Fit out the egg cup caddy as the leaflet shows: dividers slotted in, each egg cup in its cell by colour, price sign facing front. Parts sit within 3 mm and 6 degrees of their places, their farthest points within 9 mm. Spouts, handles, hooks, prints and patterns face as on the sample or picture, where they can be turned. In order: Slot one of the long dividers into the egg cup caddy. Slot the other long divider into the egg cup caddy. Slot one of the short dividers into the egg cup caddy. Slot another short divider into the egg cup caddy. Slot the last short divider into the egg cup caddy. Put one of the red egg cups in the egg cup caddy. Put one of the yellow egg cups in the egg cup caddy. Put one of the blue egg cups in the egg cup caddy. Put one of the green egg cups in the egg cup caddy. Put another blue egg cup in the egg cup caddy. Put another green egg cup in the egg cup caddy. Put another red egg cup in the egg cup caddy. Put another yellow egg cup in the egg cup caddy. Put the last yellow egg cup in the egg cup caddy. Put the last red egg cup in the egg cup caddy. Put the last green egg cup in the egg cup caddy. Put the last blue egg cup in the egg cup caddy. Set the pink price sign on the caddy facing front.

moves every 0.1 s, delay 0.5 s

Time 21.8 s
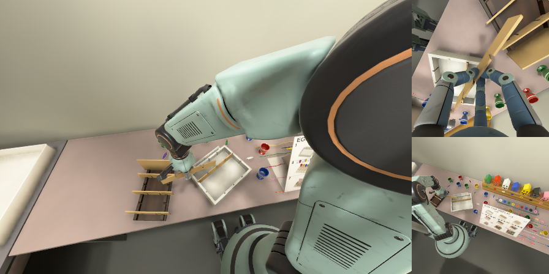C553 R481635308499600500460500592000t500490646i505503645m495503645e531513271

R532516503500494499500
R523517502
R514515502
R507512501
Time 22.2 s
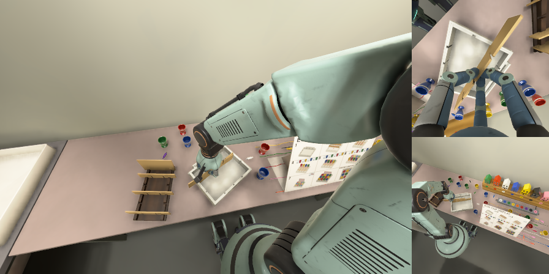C553 R504637310499600500440500580000t500490646i505503645m495503645e541510266

R503507500
R501503500
hold
hold
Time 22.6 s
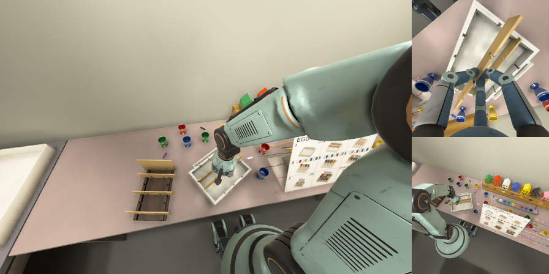C553 R517644312499600499435500576000t500490646i505503645m495503645e543510267

R499505501501500499500
R498510501
R499510500501500499500
R500508500
R500507499
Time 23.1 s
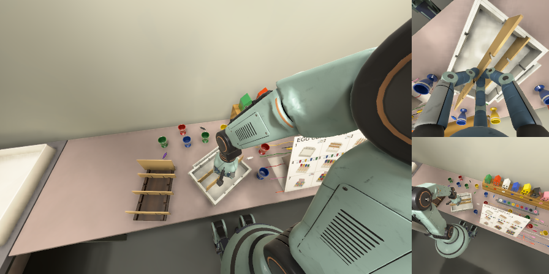C553 R518647312500600500435500576000t500490646i505503645m495503645e542511270

R500507500
R500505500
R500504500
hold
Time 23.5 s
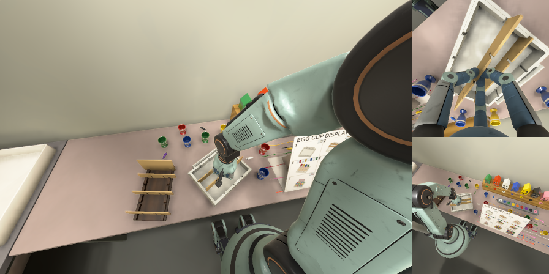C553 R517650312501600501435500576000t500490646i505503645m495503645e540512273

hold
hold
R499502499
R498502498
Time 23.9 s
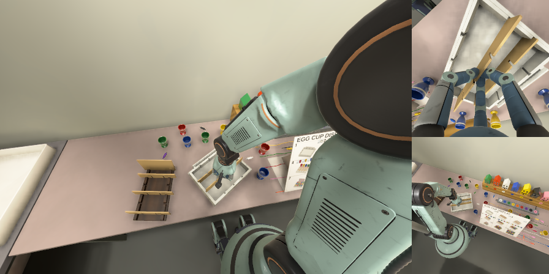C553 R517653312501600501435500576000t500490646i505503645m495503645e539513275

R498503499
R499504499
R500507500
R501509501
R501510501
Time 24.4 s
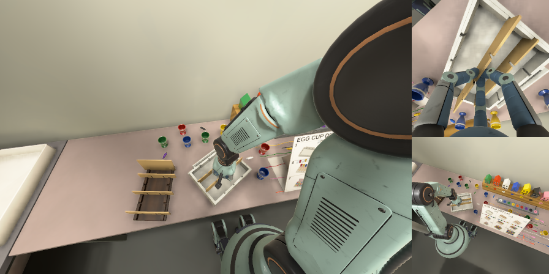C553 R517653312501600501435500576000t500490646i505503645m495503645e538514276

R500511500
R500511500
R500509500
R500506500
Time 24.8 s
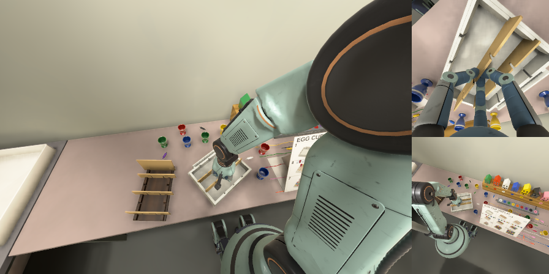C553 R517655312501600501435500576000t500490646i505503645m495503645e537514277

R500504500
hold
hold
Rt500516491i481489485m519488486
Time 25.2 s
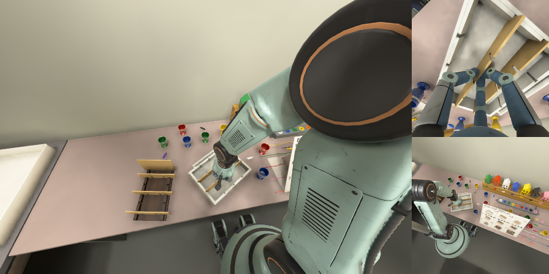C553 R517659312501600501435500576000t500490646i505503645m495503645e536517281

R500502500t500500501i499500500m501500500
Rt500498500i502501500m498501500
R500501500t500496500i503502500m497502500
R500496500t500490499i510505500m490505500
R500489500t500485499i512506500m488506500
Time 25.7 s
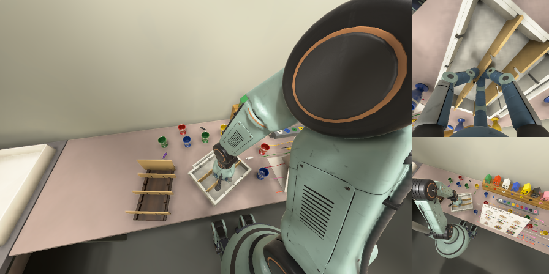C553 R517660312501600501435500576000t500490646i505503645m495504645e535517282

R499479500t500491500i511506500m489505501
R497471499500501500500t500497501
R486468493500503500500
R474469488500505500500i502500501m498501501
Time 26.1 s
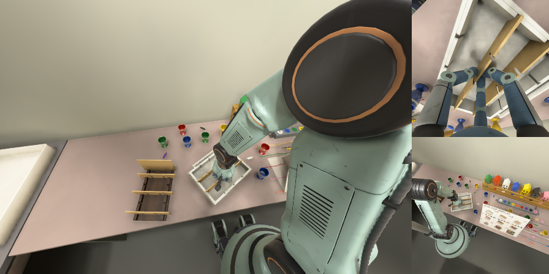C553 R517660312501600501435500576005t500487646i507505646m493505646e535517282

R463474482500509500500
R456479479500513501500
R452484477499514501500
R451487477499514501500
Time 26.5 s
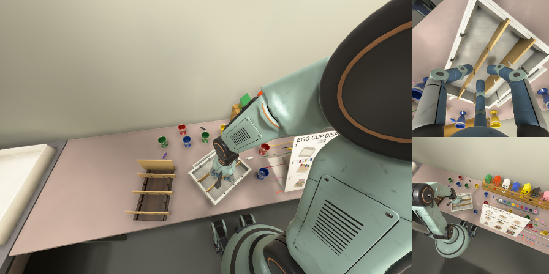C553 R517652312501600501435500576029t500475646i519511646m482511646e539513274

R449490476499515501500
R449492476499515501500
R448497475499515501500
R448501475499515501500
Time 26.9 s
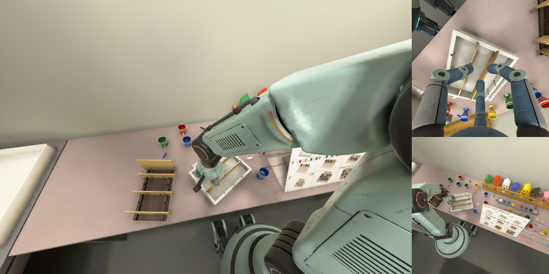C553 R502640305501600502446499584031t500476647i521512647m480512647e541510265

R449506476499515501500
R450510477500515501500
R452514477500514502500
R456517479499512502500
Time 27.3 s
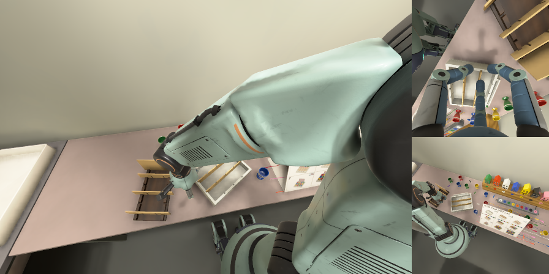C553 R478635293501600501467499595031t500476647i521511647m480512647e535511265

R463518483499508501500
R470518487500505501500
R479517490
R487516493
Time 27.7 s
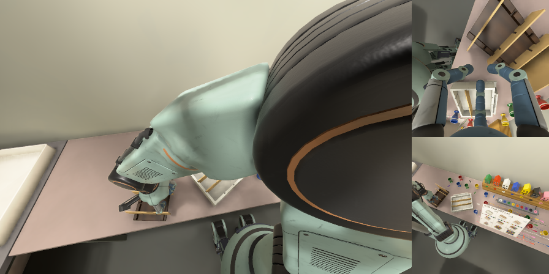C553 R456637282501600501489499599031t500476647i521511647m480512647e521515267

R493512497
R497507499
hold
R500501500
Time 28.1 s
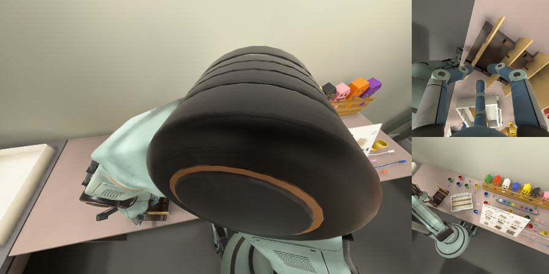C553 R443644275501600500499500600031t500476647i521511647m480512647e506522266

hold
hold
R500508500t500505500i495497500m505497500
R500516500500501500500
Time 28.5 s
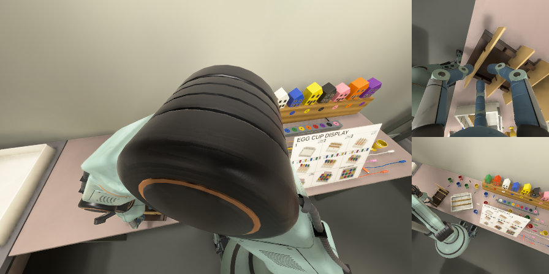C553 R439649274500600500500500600031t500476647i521511647m480512647e501525267

R499519500t500505500i495497500m505497500
R499516500t500505500i494497500m505497500
R500511500t500505500i495497500m505497500
R501506500t500505500i494497500m505497500
R500503500t500505500i494497500m505497500
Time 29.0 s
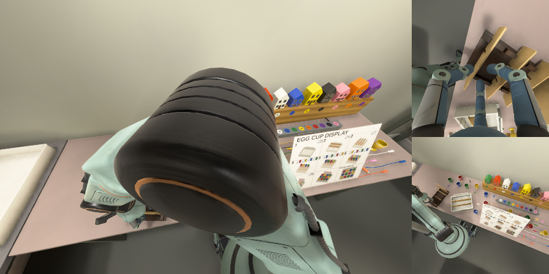C553 R439651274500600500500500600030t500477647i520511647m480511647e500526267

Rt500505500i494497500m505497500
R500500500t500505500i494497499m506497499
Rt500502499i497498498m503498498
Rt500513492i484489488m516490488
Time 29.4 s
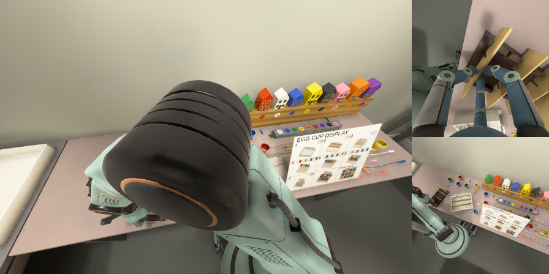C553 R439657274500600500501500600015t500484647i513507647m487508647e496529268

Rt500524484i472482475m527482476
Rt500531477i466478465m534479466
Ri467479466m533480466
Ri467480465
